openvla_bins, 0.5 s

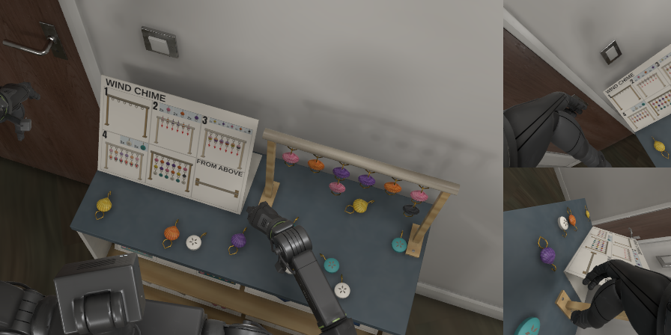R 39 128 1712, 21 -10 97, -90 -40 16, 43, tips 12 11 105, 20 67 105, 5 67 105, -8 34 55, -18 33 49. L -469 -109 1413, 0 45 89, -15 88 -44, 81, tips 13 10 103, 18 -89 104, 3 -90 105, -11 -90 102, -24 -88 86. Base. Camera 2455, 0 -44 -90

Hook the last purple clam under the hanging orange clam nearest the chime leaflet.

88 153 147 63 104 147 137 128 128 128 128 128 128 128 128 128 128 128 128 128 128 128 128 128 128 128 128 128 255 128 128 128 128 128 128 128 128 128 128 128 128 128 128 128 128 128 128
